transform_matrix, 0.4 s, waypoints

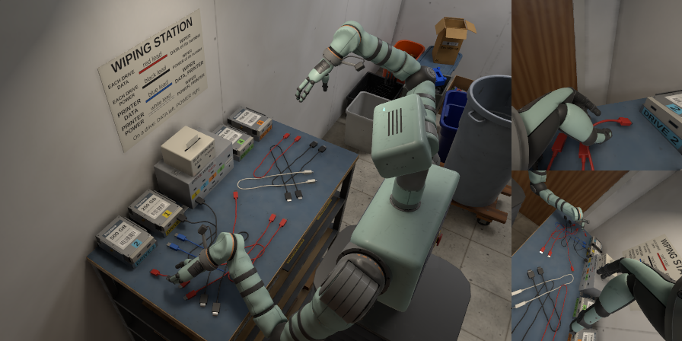R 420 -309 363, 16 -8 -98, 42 91 0, 81, tips 13 -10 103, 18 89 104, 3 90 105. L 525 305 53, 74 5 -67, 6 -100 -1, 16, tips 13 -19 104, 13 -60 105, 6 -36 62. Base. Camera -30 704 1132, 39 -58 -71, -84 -55 0
right matrix: -0.893 0.420 0.160 0.420 0.413 0.907 -0.076 -0.309 -0.177 -0.001 -0.984 0.363; gripper: 0.081; thumb: 0.013 -0.010 0.103; index: 0.018 0.089 0.104; middle: 0.003 0.090 0.105
left matrix: 0.667 0.057 0.743 0.525 0.034 -0.998 0.046 0.305 0.744 -0.005 -0.668 0.053; gripper: 0.016; thumb: 0.013 -0.019 0.104; index: 0.013 -0.060 0.105; middle: 0.006 -0.036 0.062
base: 0.000 0.000 0.000

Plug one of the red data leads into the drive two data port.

right matrix: -0.893 0.420 0.160 0.420 0.413 0.907 -0.077 -0.309 -0.177 -0.003 -0.984 0.363
left matrix: 0.878 0.038 0.477 0.568 0.031 -0.999 0.022 0.318 0.477 -0.004 -0.879 0.044; gripper: 0.017; thumb: 0.012 -0.018 0.105
